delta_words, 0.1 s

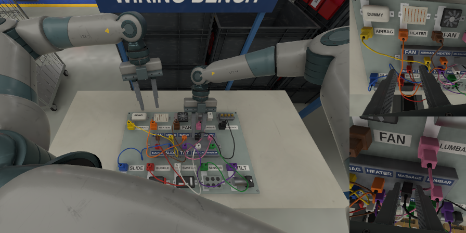R 103 582 275, 0 83 -56, 100 0 0, 29. L -98 441 333, 7 94 -34, 98 0 21, 45. Base. Head 19 57. Camera 644, 0 84 54, 100 0 0

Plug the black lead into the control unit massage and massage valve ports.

R down 4 near 2 tipaway 0 L right 0 B500500500
